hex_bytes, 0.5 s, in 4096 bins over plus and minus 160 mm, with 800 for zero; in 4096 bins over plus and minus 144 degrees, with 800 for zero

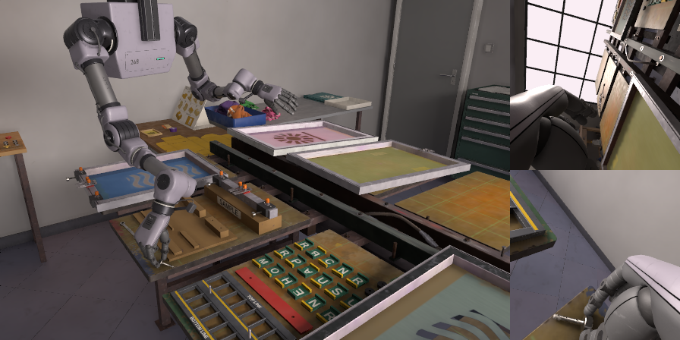R -275 649 958, 6 99 13, -59 14 -80, 8, tips 13 29 125, 21 59 126, 5 45 64, -12 42 56, -28 40 51. L 124 386 1666, 65 74 18, -52 26 81, 96, tips 15 12 123, 26 -105 124, 5 -106 125, -16 -106 122, -40 -102 103. Base. Camera 668, 0 36 93, 100 0 0

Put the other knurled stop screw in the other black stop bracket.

800800800800800800D828117D680180E8658028007F587D8017E78728007E785C800800800800800800000800800800800800800800800800800800800800800800800800800
